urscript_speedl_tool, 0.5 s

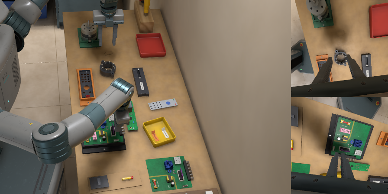R 18 1334 1056, -1 99 16, -26 -16 95, 10. L -51 1279 1494, 0 100 0, 98 0 18, 50. Camera 2207, 7 73 67, 100 -10 0

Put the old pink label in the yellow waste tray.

speedl(in_tool([0.130, -0.033, 0.031, -0.43, 0.01, 0.12]), a=5) # right
rq_move(235) # right
speedl(in_tool([-0.001, -0.001, 0.000, 0.00, 0.00, 0.00]), a=5) # left
rq_move(156) # left
